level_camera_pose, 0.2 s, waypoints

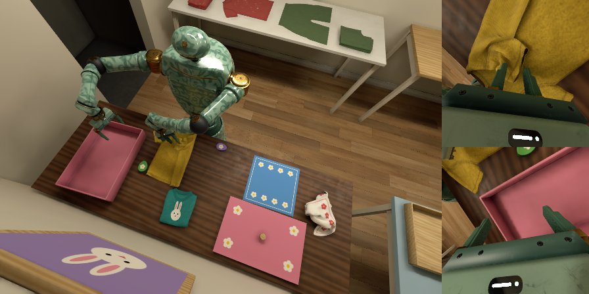R -548 931 528, 17 98 -9, -48 0 -88, 110. L -251 1085 547, 37 92 -12, -93 35 -13, 34. Base. Camera 1124, 4 90 42, 100 -5 0
R363733382517598491452500412110 L437771387537592488407535487034 B500500500

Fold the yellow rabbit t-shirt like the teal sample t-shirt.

L436767387534593489406533489044
